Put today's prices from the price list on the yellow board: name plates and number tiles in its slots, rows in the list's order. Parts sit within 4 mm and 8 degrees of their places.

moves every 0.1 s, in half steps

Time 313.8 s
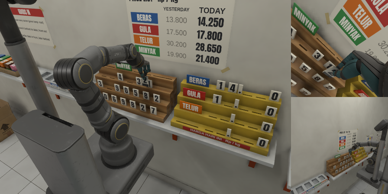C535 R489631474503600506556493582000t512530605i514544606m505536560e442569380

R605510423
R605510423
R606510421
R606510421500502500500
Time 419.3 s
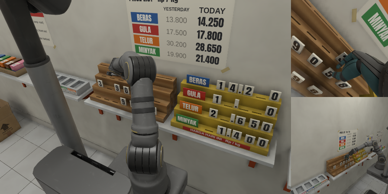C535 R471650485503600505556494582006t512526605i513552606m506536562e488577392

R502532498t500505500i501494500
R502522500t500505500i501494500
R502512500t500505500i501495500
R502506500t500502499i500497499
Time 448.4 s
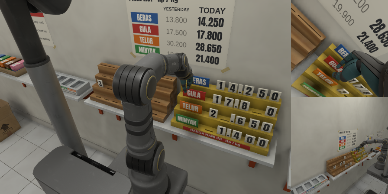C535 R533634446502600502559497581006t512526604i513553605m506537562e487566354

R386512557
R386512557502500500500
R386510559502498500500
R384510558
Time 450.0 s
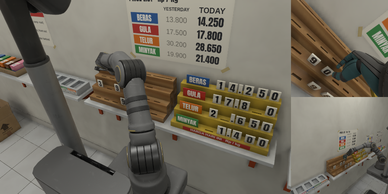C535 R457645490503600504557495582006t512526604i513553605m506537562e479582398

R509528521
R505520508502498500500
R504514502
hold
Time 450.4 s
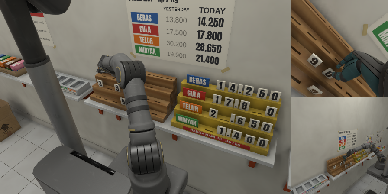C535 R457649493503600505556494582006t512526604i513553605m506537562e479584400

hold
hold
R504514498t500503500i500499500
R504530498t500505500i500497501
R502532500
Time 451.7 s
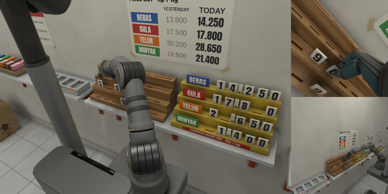C535 R458656493503600505556494582000t512530605i514544606m506537561e479586401

R502496498
R502486498
R502474498
R500460498
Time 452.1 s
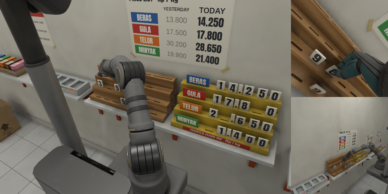C535 R458654493503600505556494582000t513530605i514544606m506537560e479585401

R501454492
R498452476
R503454454
R528460438
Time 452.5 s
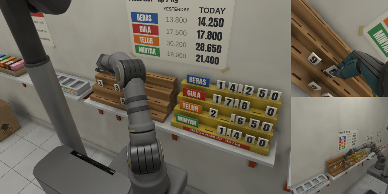C535 R457645489503600505556494583000t513530605i514544606m506537560e480581396

R561468430
R589476432
R605480435
R612484439
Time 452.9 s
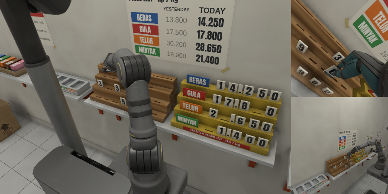C535 R471640477503600506556494583000t513530605i514544606m506537560e485571381

R616484442
R616482444500502500500
R614482443
R614482443
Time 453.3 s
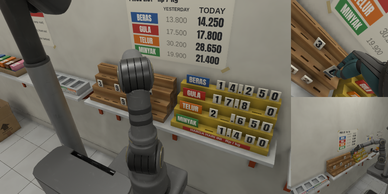C535 R492637466503600506557493582000t513530605i514544606m506537560e486567366

R614484443
R614484443
R614484443
R614482443
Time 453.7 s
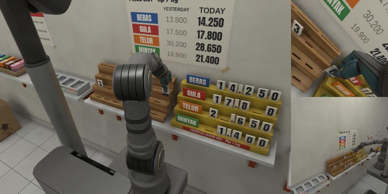C535 R510635457503600506557493582000t513530605i514544606m506537560e485566356

R614482443
R614482443
R614484443500500498500
R614484443
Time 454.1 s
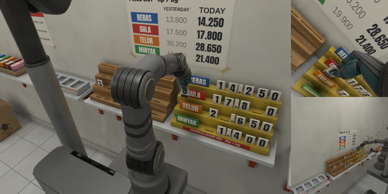C535 R534631445503600506557493582000t513530605i514544606m506537560e486566351

R614484443
R614482443
R614484443
R614484443
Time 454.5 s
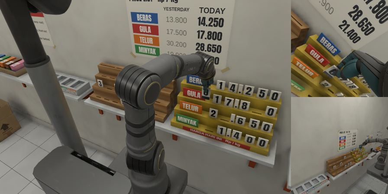C535 R555628434503600506557493582000t513530605i514544606m506537560e489566352

R614484443
R614484443
R614484443
R616488446500502498500
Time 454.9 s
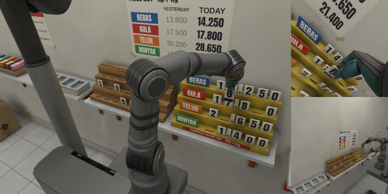C535 R576625424503600506557493582000t513530605i514545606m506537560e495567361

R614492449
R607504461
R596516474
R572532499
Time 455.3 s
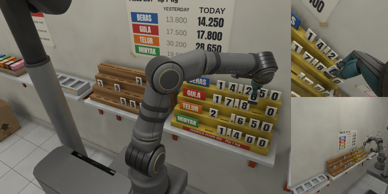C535 R596625416503600506557493582000t513530605i514545606m506537560e506572373

R549538515
R525536520
R509530513
R502522504
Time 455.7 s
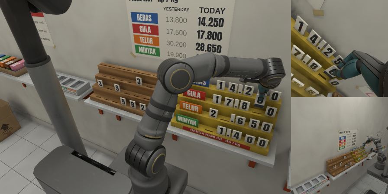C535 R603631418504600506557493582000t513531605i514545606m506537560e513576377

R500514500
R500508500
hold
hold
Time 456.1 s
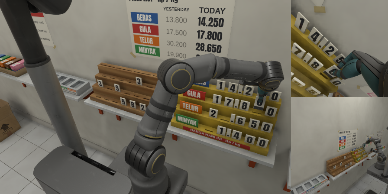C535 R603634419504600506557493581000t513531605i514545606m506537560e513576377

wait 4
R500498502
hold
hold
R500500500
hold
hold
R502512500498498504500
R504524502496496506500
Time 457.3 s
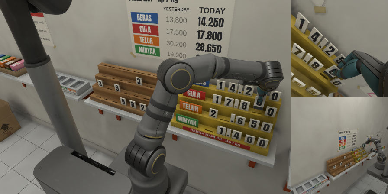C535 R602634419503600506557493582000t513531605i514545606m506537560e513576377

R504530502
R502528502
R500526500498500500500
R500526500
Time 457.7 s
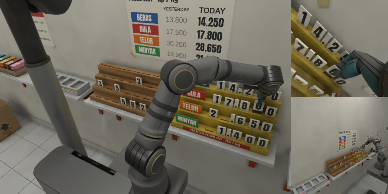C535 R603639419501600504556496583000t513531605i514545606m506537560e515577379

R502522500
R502518500
R500510500
hold
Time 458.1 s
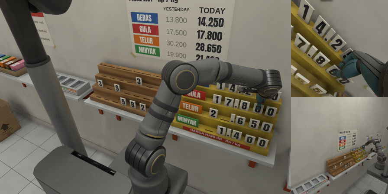C535 R603643419502600503556496583000t513531605i514545606m506537560e516578379

hold
hold
Rt500502500
R500498500t501500500i500501500
Rt500499500
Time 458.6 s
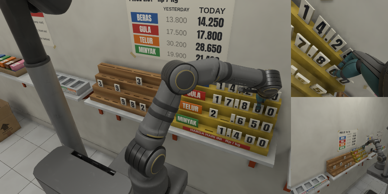C535 R603643419502600504556496583000t513530605i514545606m506537560e516578379

Rt500498500i500502501
Rt500498500i499504501
Rt500498499i499505500
R500498498t500495499i499508499m500500501
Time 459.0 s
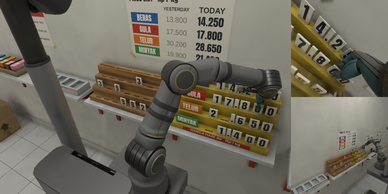C535 R603643419502600503556496583002t513528605i513548607m506537560e516578379

R498496498t500497499i499506499m500500502
R498486498t500499500i500504499
R498472498
R497460492e488494499
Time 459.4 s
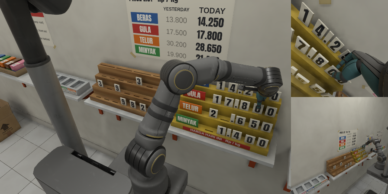C535 R602640418502600504556496583006t513526605i513553606m506537562e515577379

R489454487
R469454486
R445458488
R415472506
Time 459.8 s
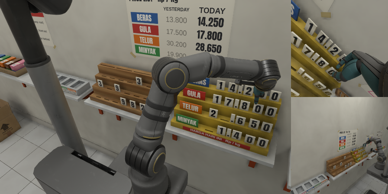C535 R597632416502600504556496583006t513526605i513553606m506537562e509573375

R394488527
R383506542
R381516546
R383520546
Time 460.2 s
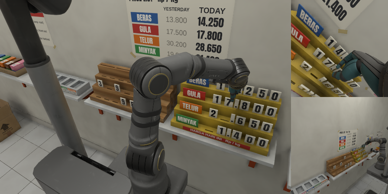C535 R577632422502600504556496582006t513526605i513553606m506537562e496567363

R383522548
R383522548500500500500
R381524548
R381522548502500500500
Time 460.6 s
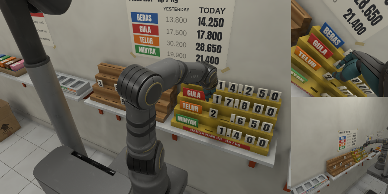C535 R551637432503600504556495583006t513526605i513553606m506537562e490566352

R383522546
R383522546
R383524548
R383524548
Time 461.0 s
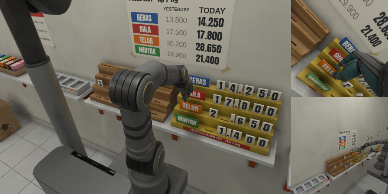C535 R532641439503600504556495583006t513526605i513553606m506537562e485566350

R383524548
R381524546
R381524548502500500500
R383524548
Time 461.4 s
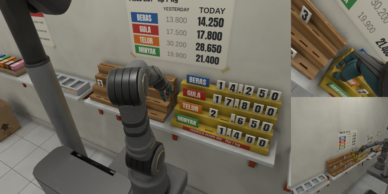C535 R510645448503600504556495583006t513526605i513553606m506537562e482566353

R383522548
R383522548
R383522548
R382524550
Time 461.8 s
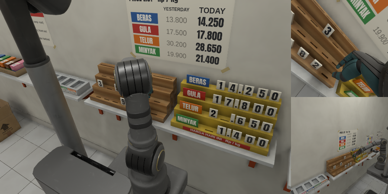C535 R485650458504600505556494583006t513526605i513553606m506537562e485567364

R386524553
R398524559
R416524565
R452530563
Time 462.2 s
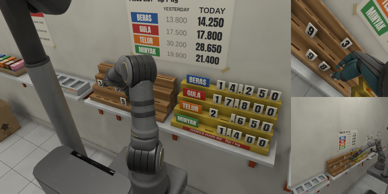C535 R466655469503600505556494582006t513526605i513553606m506537562e488572382

R484534555
R505534538502500500500
R509530521
R506522506
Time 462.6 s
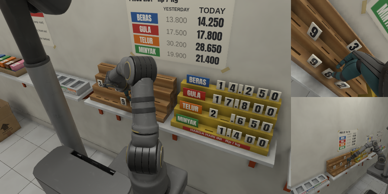C535 R466661476504600505556494582006t513526605i513553606m506537562e488577392

R504514500
hold
hold
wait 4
R504498498
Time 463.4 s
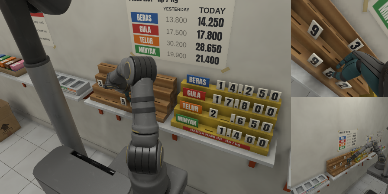C535 R466662476503600505556494582006t513526605i513553606m506537562e488578392

hold
hold
hold
R502514500t500504500i500496500
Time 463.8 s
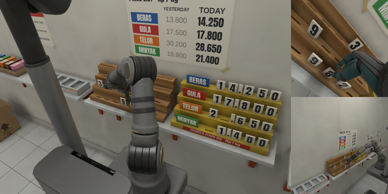C535 R466662476503600505556494582006t513526605i513553606m506537562e488577392

R502528500t500506500i500494500
R502532500t500506500i501493500
R502522500t500506500i501493500
R502512498t500506500i501494499
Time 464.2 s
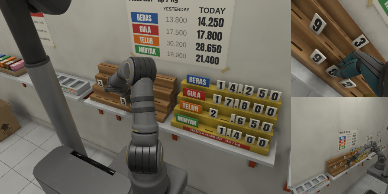C535 R466668476503600505556494582000t513532605i514547606m506537562e488579395

Rt500503499
R502502500m500500499
Ri500498499
Rm500500498
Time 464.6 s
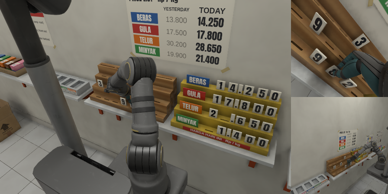C535 R466668476503600505556494582000t512530605i514544606m506537561e488579395

hold
hold
R502498498
R502486498
R502472498
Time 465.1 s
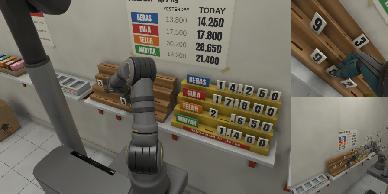C535 R466667476503600505556494582000t512530605i514544606m506537560e488579394

R500460498
R499452492
R500450472
R507452450
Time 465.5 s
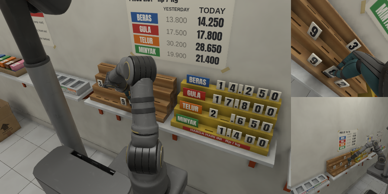C535 R466659474503600506556494582000t512530605i514543606m506537560e488576389

R538460434
R569468428
R599472430
R612472437
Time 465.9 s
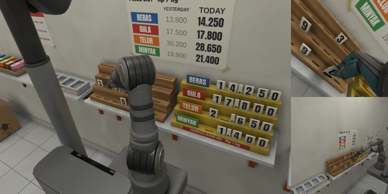C535 R476653461503600506556493582000t512530605i514543605m506537560e487568372

R620472444
R620472446
R620472446
R618470446
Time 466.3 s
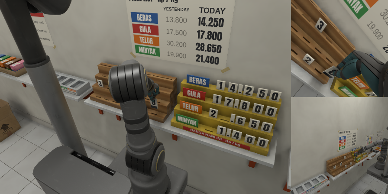C535 R498648451503600506556494582000t512530605i514543605m506537560e482566356

R618470446500502498500
R618472446
R620472446
R620472446
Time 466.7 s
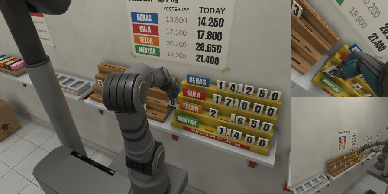C535 R520642441503600506557493582000t512530605i514543605m506537560e482567347

R620472448
R620472448
R620472446
R620474446
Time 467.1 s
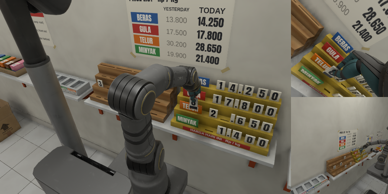C535 R539638432503600506557493582000t512530605i514543605m506537560e486567344

R622480446
R619488452
R608506467
R593522486
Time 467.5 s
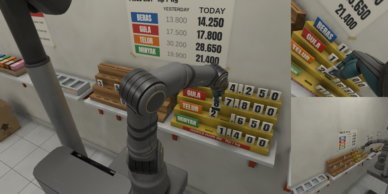C535 R563635422503600506557493582000t512530605i514543605m506537560e492567348

R566538506
R541546517
R519544515
R507536509
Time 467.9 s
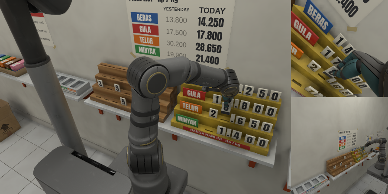C535 R572642424504600506557493582000t512530605i514543605m506537560e494567365

R502526502
R500516500
R502508500
hold
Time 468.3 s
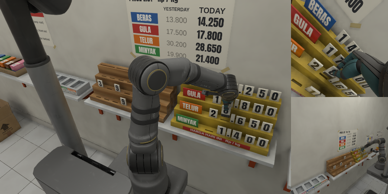C535 R572646424504600506557493582000t512530605i514543605m506537560e495568367

hold
R500500500
hold
R500502500500502500500
R504508504496508504500e496504524
R506516506493512508500
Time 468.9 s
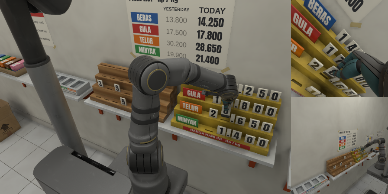C535 R573647424503600505558494581000t512530605i514543605m506537560e494568369

R506520506493510508500
R504520502
R502518500
R502518500
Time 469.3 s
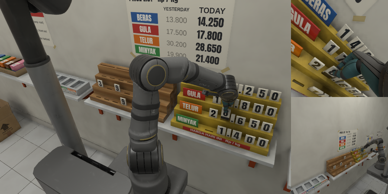C535 R573650425500600502562498578000t512530605i514543605m506537560e495569374

R502520500
R500522498
R500520500
R500518500
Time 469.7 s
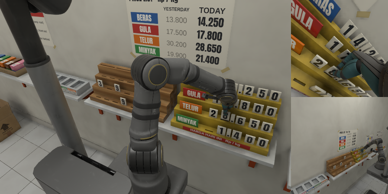C535 R573654425500600502562498578000t512530605i514543605m506537560e496570376

hold
hold
hold
Rt501504499
R502500500t500501500
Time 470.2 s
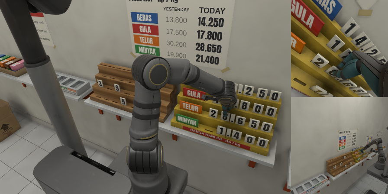C535 R573655425500600502562498578000t512530605i514543605m506537560e496570376

Rt500499500i500501500
Rt500499500i500502501
Rt500499500i499503501
R500498500t500498500i499504501
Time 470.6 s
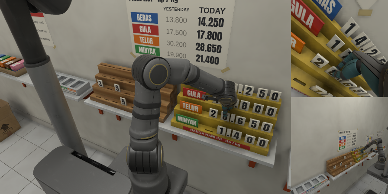C535 R573655425500600502562498578000t512527606i514543605m506537560e496570376

R498498498t501495499i499509500
R498496496i499509500m500500501
R498484496t500499499i499507499m500500502
R498472496t500501500
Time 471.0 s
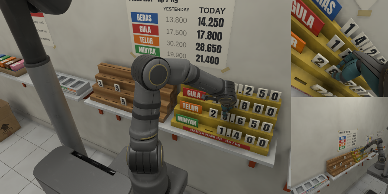C535 R573655425500600502562498578007t513524605i513551606m506537560e496570375

R497458492t500502500i500501500
R489452487
R471456486t500501500
R451464487
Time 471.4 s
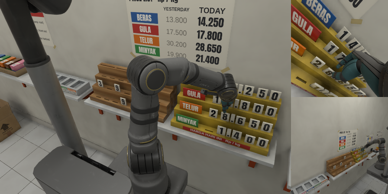C535 R570646423501600502562498578007t513525605i513553606m506537562e494567365

R426476503
R406484524
R391496543500498498500
R382506550
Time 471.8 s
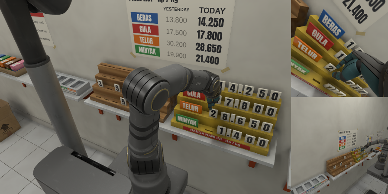C535 R554643426501600503562497579006t513526605i513553606m506537562e492567347

R380514552500498500500
R380518552500498500500
R380518552502496500500
R380518552502496500500
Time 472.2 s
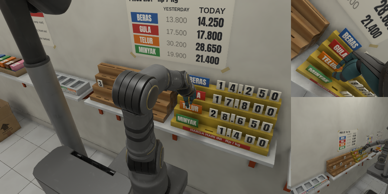C535 R532646435502600503560496580006t513526605i513553606m506537562e487567347

R380518552502496500500
R380518552502496500500
R380518552502496500500
R380518552
